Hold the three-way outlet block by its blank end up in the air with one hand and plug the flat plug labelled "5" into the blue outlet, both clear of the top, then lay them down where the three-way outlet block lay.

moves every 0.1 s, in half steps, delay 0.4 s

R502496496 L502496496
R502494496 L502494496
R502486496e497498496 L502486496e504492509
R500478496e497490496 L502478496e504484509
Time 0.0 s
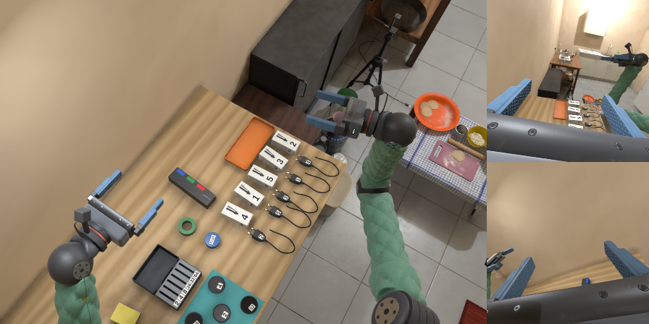C563 R551735413407507536536533587110e627852406 L449736356555507583583503444110e434818220

R502468496e497480494 L502468496e504474509
R502460496e497472494 L502460496e502466508
R502448496e499460497 L502448496e502454508
R500442496e502454501 L502444496e501450510
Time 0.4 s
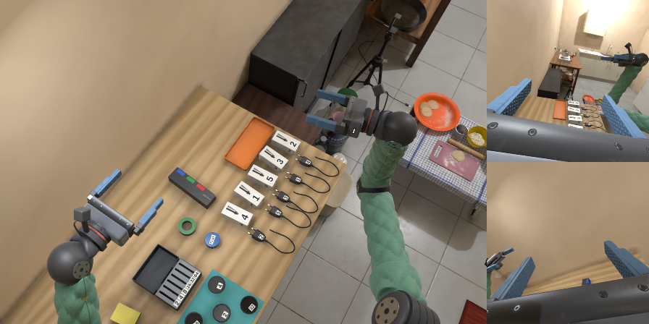C563 R551734413407507536536533587110e627851406 L449734356555507583583503444110e434817220

R502440496e501452503 L500442496e503450511
R502448496e498460499 L500448496e503456511
R502456496e497468496 L502456496e504462509
R499454497e497466496 L502456496e504460509
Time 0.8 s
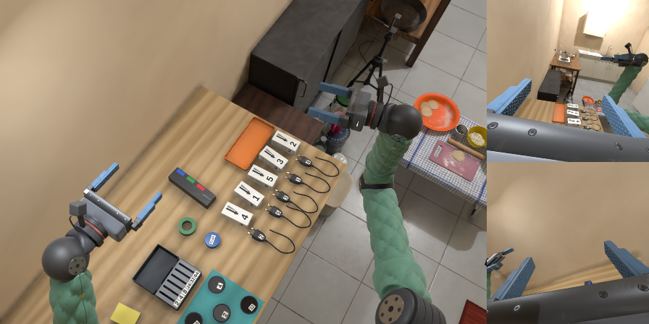C563 R551725413407507536536533587110e627843406 L449726356555507583583503444110e434809220

R502452496e497464496 L502452496e504458509
R503456495e497468494 L502454496e504460509
R502454496e497468496 L502454496e504460509
R502454496e497466496 L502456496e504460509
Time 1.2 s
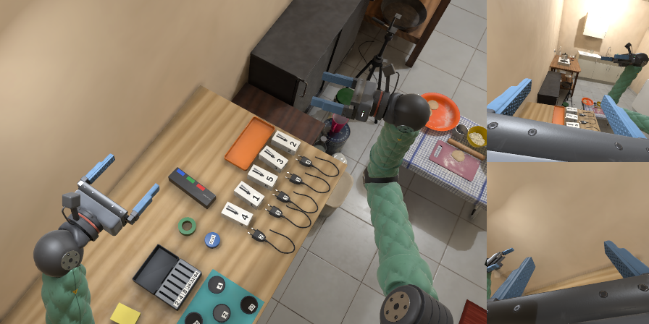C563 R551715413407507536536533587110e628833407 L449716356555507583583503444110e434799220

R502452496e497464496 L500454496e504460509
R502452496e497464496 L500452496e504458509
R500450496e497462496 L502450496e503456511
R500452496e497464496 L502452496e504456509
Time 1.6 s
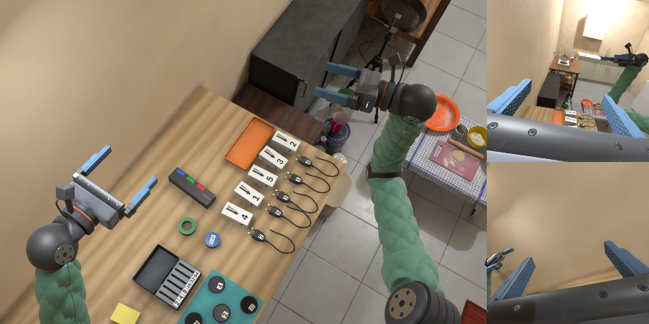C563 R551706413407507536536533587110e628824407 L449706356555507583583503444110e434790220

R502452496e497464496 L502452496e504456509
R502454496e497466496 L500454496e504460509
R502452496e497466496 L502454496e503460511
R502452496e497464496 L503454495e503458511
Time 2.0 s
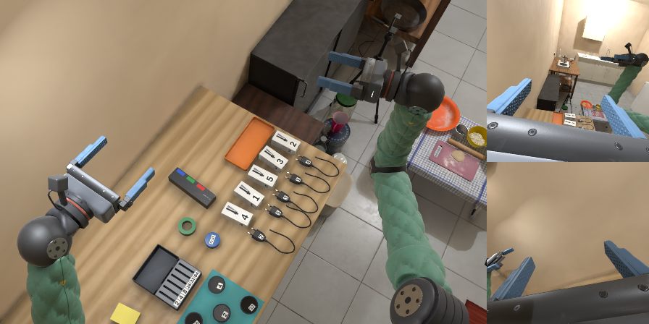C563 R551696413407507536536533587110e628814407 L449697356555507583583503444110e434781220

R503454495e497466496 L503454495e504460509
R503452495e497464496 L500452496e503458511
R502454496e497466496 L502454496e505458512
R502454496e497466496 L502454496e503458511
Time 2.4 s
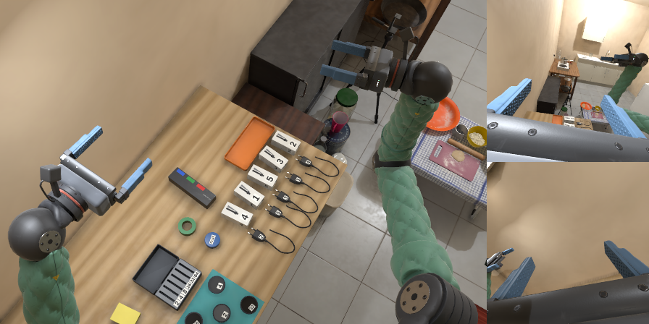C563 R551687413407507536536533587110e628805407 L449688356555507583583503444110e434771220

R500460496e497472494 L502458496e504462509
R500468496e492482489 L500468496e505470507
R502478496e494492490 L500480496e504482509
hold
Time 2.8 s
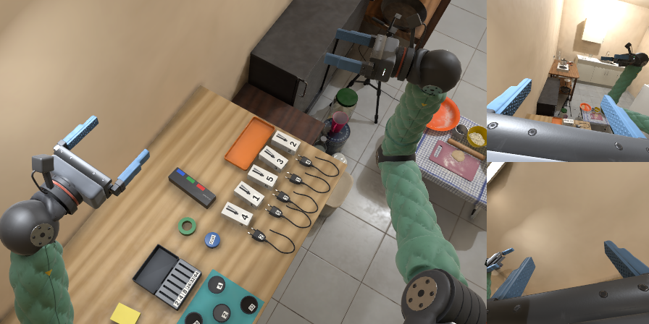C563 R551678413407507536536533587110e628796407 L449679356555507583583503444110e434762220

L502494496
hold
hold
hold
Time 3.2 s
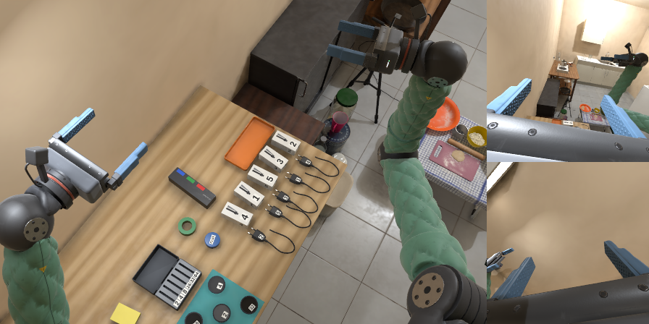C563 R551673413407507536536533587110e627790406 L449674356555507583583503444110e434756219

R494508499500500500460 L505510498496498500460
R485526503501500498460 L510528503488496498460
R471550512502498496460 L515554510478494495460
R462570516501498494460 L519574515472492494460
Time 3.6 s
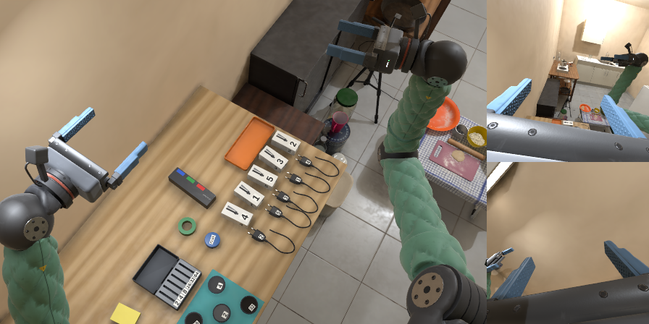C563 R551673413407507536536533587110e627790406 L449673356555507583583503444110e434755219

R454592518499500493500 L524594520465490493500
R453604516499500493500 L525604520461488493500
R457608513502500492500 L527606521458484493500
R460612510502500492500 L528608520460482494500
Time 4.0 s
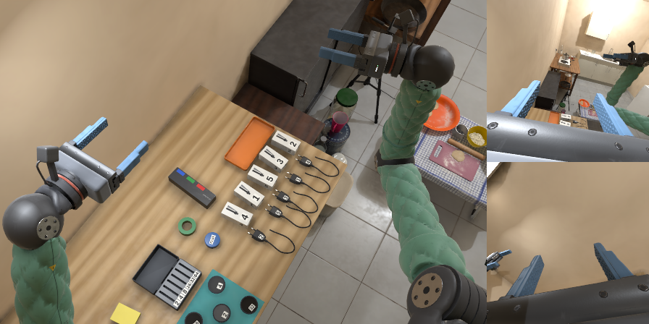C563 R545683416407509535536532588069e625799401 L451684359552517583585493448067e433755216

R463616505502500492500 L528608520460482494500
R468616501500500491500 L525606520462482495500e503492515
R472616496500500491500 L524606522462478498500e505492521
R477620492501502489500 L527610521464478499500
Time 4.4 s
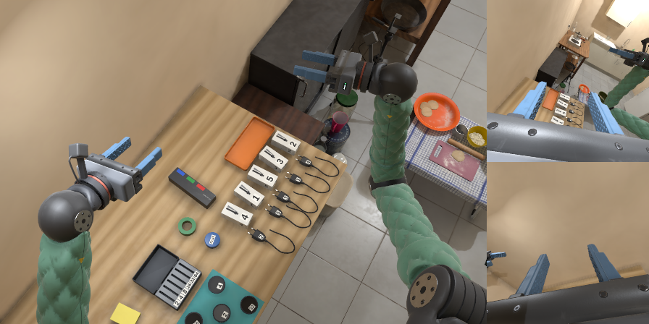C563 R536704419407514535538530588062e625812392 L456705363546536581589476460067e431754213

R482620488501502489500 L527608521466476500500
R486616483501502489500e522560412 L526606519468476501500
R491616479501502489500 L525604518470474502500
R494618477501502489500 L524606520471474503500
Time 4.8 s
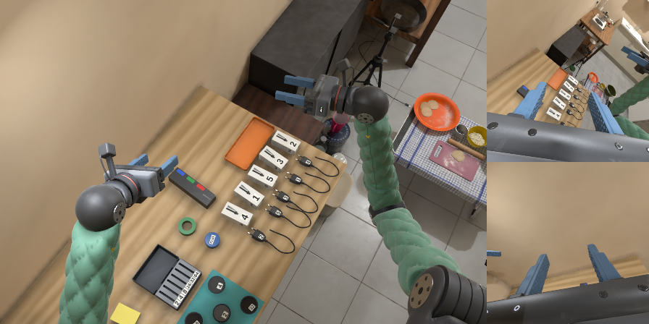C563 R530729420408519535539527588062e628829376 L461728369536556575592465482067e431751213

R499618472501502489500 L525606520474472506500
R503616470501502489500 L525606520476472507500
R507612465501502489500 L524602520477472508500
R512612461500502487500 L524602520479472509500
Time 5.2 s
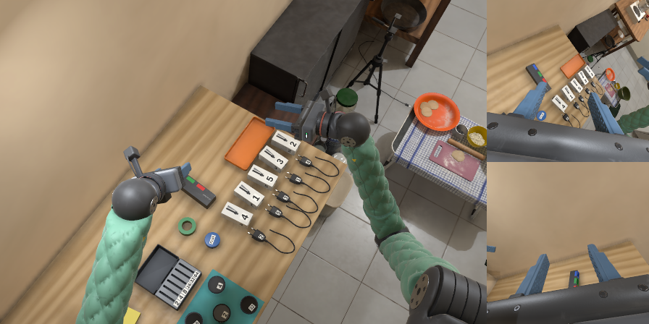C563 R527755416411526537543523587062e634842357 L466751373524572565593464507067e432750218

R517600457500502487500 L521586520484470509500
R520594454502502488500 L523576521485470510500
R524590452503502486500 L525572520486470513500
R527588449501504485500 L524578520488470514500
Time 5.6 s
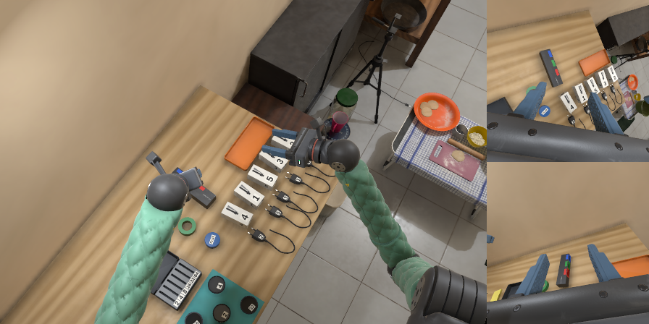C563 R528783409414533539546518587062e646852331 L472777379505584554590473534067e436750229

R529588445501504485500 L521586520491472516500
R533594443501502485500 L523598521493472517500
R537596440501502485500 L523606521498472517500
R540598438501502485500 L524614522499472518500
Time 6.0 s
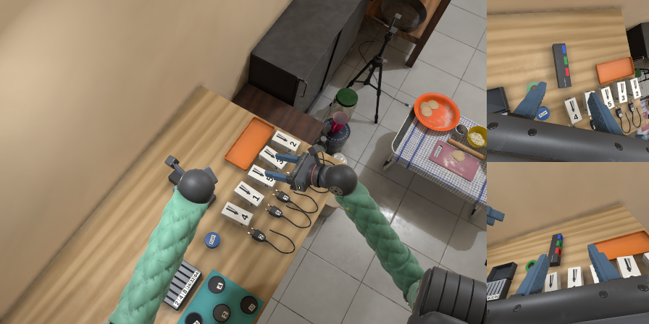C563 R532801401418540541549512586062e654854316 L476792384489589545583483553067e441751238

R538590441503502486500 L521612520500476516500
R536576449502502488500 L518600517503480515500
R524554463500500491500 L510572510503486511500
R516534475499500493500 L508546507503492506500
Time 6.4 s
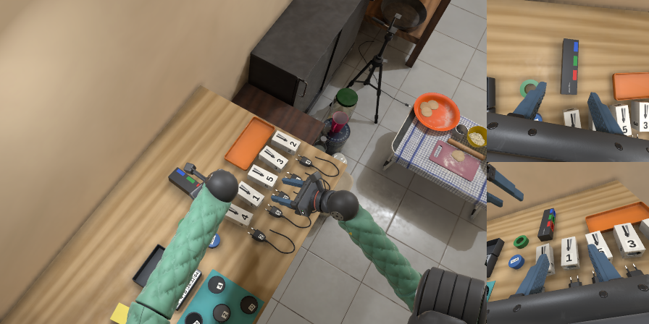C563 R539821389424548543552506585062e664853295 L480814389471588537572494569067e449758249

R509516487 L504520502503496504500
R503502495
hold
hold
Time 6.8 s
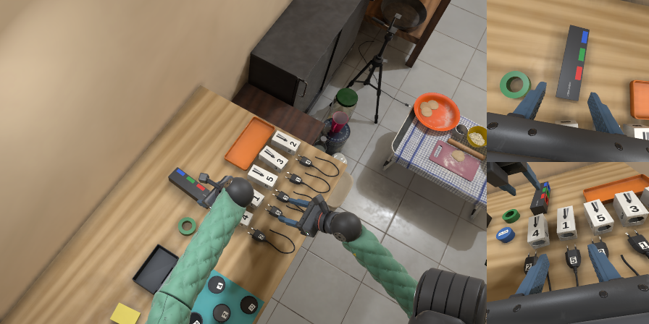C563 R545836380428554544553501585062e673849277 L483833392458584534562500578067e458768258

L501496498
hold
R502496496 L502494496
R502494496
R500494496 L500494496
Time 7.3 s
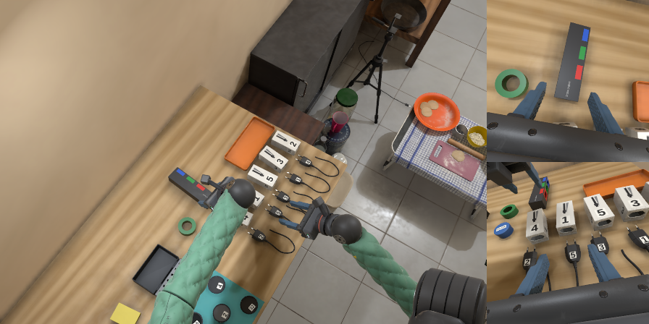C563 R546837380429554544553500585062e674848275 L484835393457584534561500579067e460769259

hold
hold
hold
R500504500500500500482 L500504500
R498512504 L498512504498500499500
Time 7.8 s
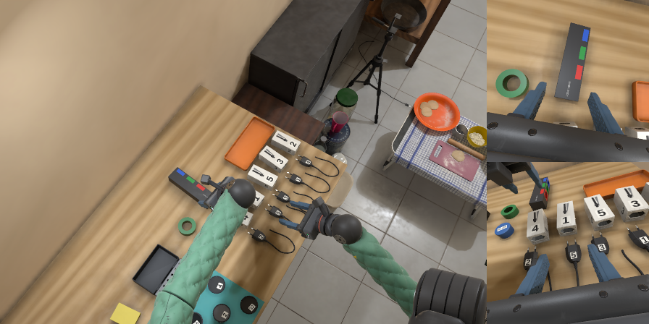C563 R546837379429554544553500585062e673849275 L484834392457584534561500579067e459769258

R493522508 L495524509
R490528510 L492532511
R487532511502502501500 L491536509
R488532509 L492534507
R489530508 L493532505
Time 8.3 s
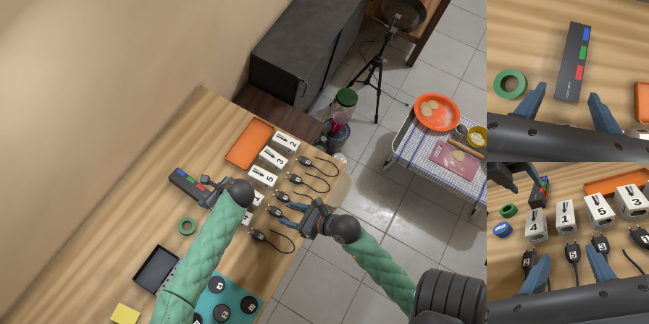C563 R545839380429555544553500585046e673849275 L483837393457584533561500579067e460770259

R490528506 L493532505
R493520505e493506517 L495524504
R496514503 L497516501
R498506499
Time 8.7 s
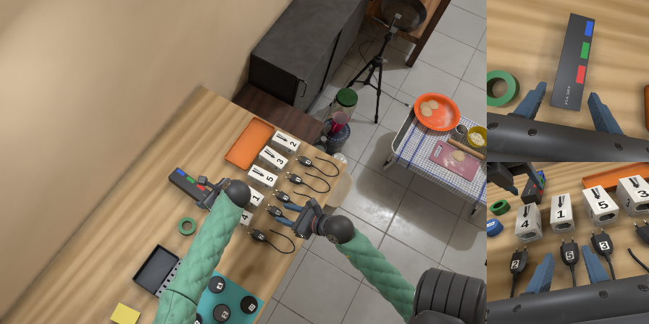C563 R542847383429554545554500584044e670850274 L481846396457584533561500579067e464775261

hold
R499498497 L499496497
hold
hold
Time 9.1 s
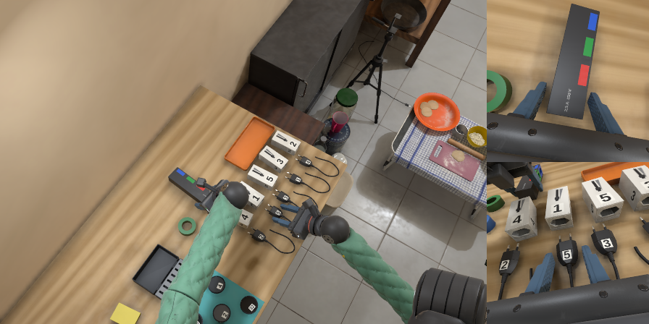C563 R541851384429554545554500584044e670851275 L480850397457584533561500579067e465777261

R498498499501498498500
R498498499499498497460 L502496496500500500460
R498500499498500499460 L502496496500500500460
R500500500500500500460 L501496498500500500460
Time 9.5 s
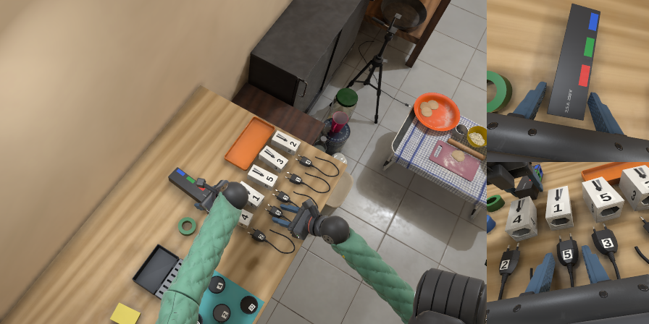C563 R541851384429554545554500584044e670851275 L480850397457584533561500579067e465777261

R501498498500500500490 L501496498500500500460
R501500498500500500490 L501496498500500500460
R501498498500500500490 L501496498500500500490
L501496498500500500490
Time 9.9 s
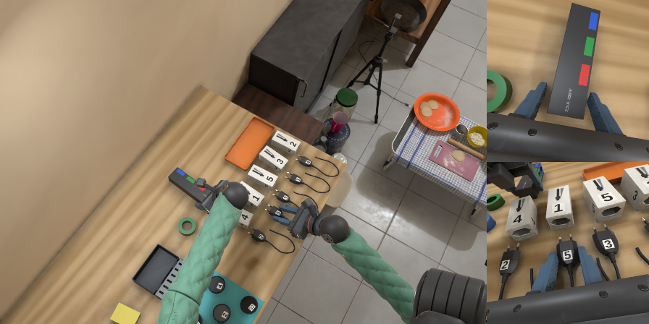C563 R541851384429555545553500585032e670851276 L480850397457584533561500579054e465777261

L502496496500500500490
hold
hold
hold
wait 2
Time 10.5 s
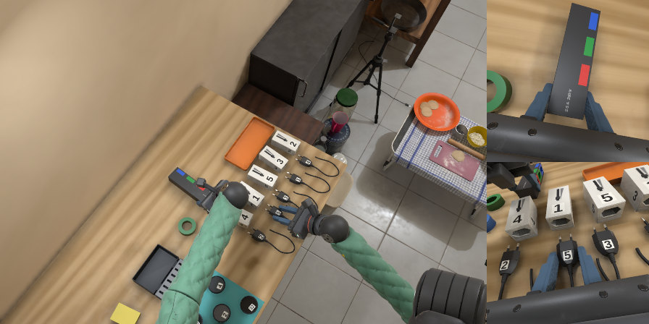C563 R541851384429555544553500585032e670851277 L480850397457584533561500579048e465777261

R501490498 L501488498e503492506
R501478498 L501476498
R499456497 L501458498
R500442496 L500446496
R499430497 L501434494502502501500
R496426500502496501500 L507432490502508501500
R488430505502490501500 L516436479500516500500
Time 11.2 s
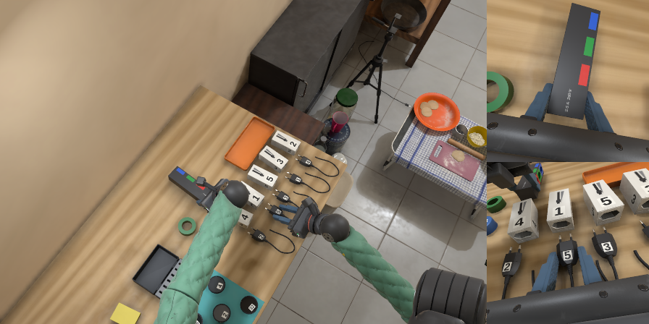C563 R541848384429555544553500585032e670851277 L480848397458584533561500579048e465775261

R484440509500482500500 L525444466500524500500
R474446515500474500500 L535452453500534500500
R465452520500468500500 L542456443500542500500
R462456520500464500500 L547460439500546500500e454472446
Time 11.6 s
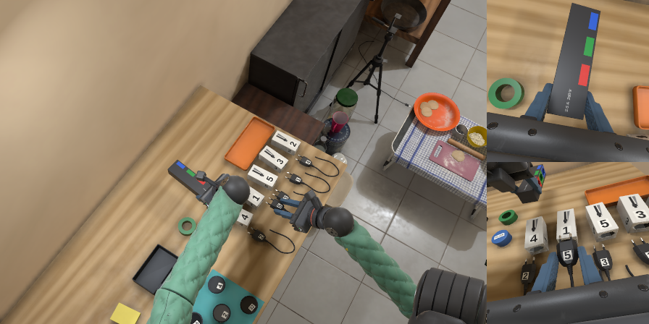C563 R540834384428555543551500586032e668852283 L481835396459584535565500576048e461769260

R464456521500462500500 L548460437500548500500e456468447
R464456521500462500500 L550460436501548498500e460472447
R466460520500464500500 L548462437501546498500e464474449
R467460519502466501500 L544462440500544500500
